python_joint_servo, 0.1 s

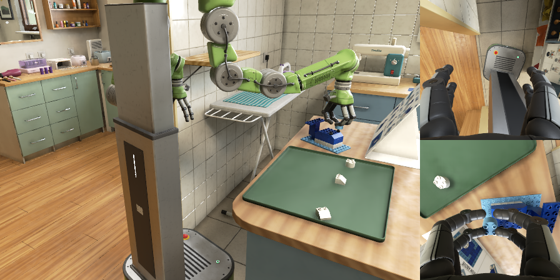R joints 32 8 57 43 125 141 16, 497 -458 116, -1 0 -100, 23 97 0, 10, tips 19 -13 130, 18 13 131, -18 16 132, -18 -16 132. L joints 1 -48 17 146 114 155 -147, 193 199 78, 0 1 -100, 18 -98 -1, 126, tips 18 74 147, 18 -74 147, -18 -74 147, -18 74 147. Torso joints 760. Base. Camera -705 -986 549, 63 68 -38, 73 -69 -1
right.servo_j([0.553, 0.147, 0.997, 0.758, 2.175, 2.464, 0.286])
right.gripper.move(0.010)
right.move_thumb(0.019, -0.013, 0.130)
right.move_index(0.018, 0.013, 0.131)
right.move_middle(-0.018, 0.016, 0.132)
right.move_ring(-0.018, -0.016, 0.132)
left.servo_j([0.013, -0.838, 0.304, 2.548, 1.987, 2.700, -2.559])
left.gripper.move(0.126)
left.move_thumb(0.018, 0.074, 0.147)
left.move_index(0.018, -0.074, 0.147)
left.move_middle(-0.018, -0.074, 0.147)
left.move_ring(-0.018, 0.074, 0.147)
torso.move(0.760)
base.move(0.000, 0.000, 0.000)

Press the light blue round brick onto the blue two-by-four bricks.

right.servo_j([0.481, 0.150, 0.941, 0.798, 2.217, 2.419, 0.346])
right.move_middle(-0.018, 0.004, 0.124)
right.move_ring(-0.018, -0.003, 0.124)
left.servo_j([0.013, -0.838, 0.303, 2.549, 1.988, 2.700, -2.558])
